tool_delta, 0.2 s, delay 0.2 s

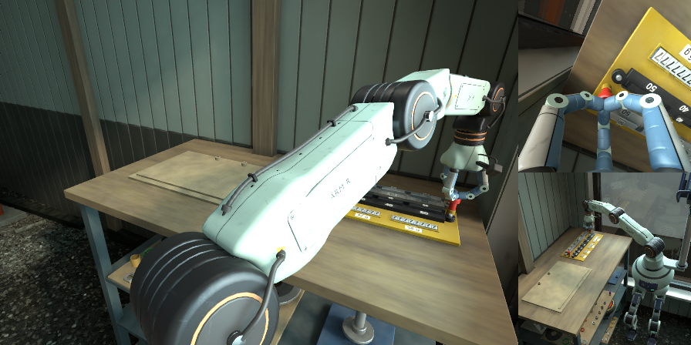R 500 355 656, 6 100 -1, -89 6 45, 0, tips 0 -8 130, 6 3 130, -7 3 130. Base. Camera 414, 0 40 92, 100 0 0

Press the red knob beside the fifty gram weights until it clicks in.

R500500511499502500500t500506498i493497497m508496496 B500500500
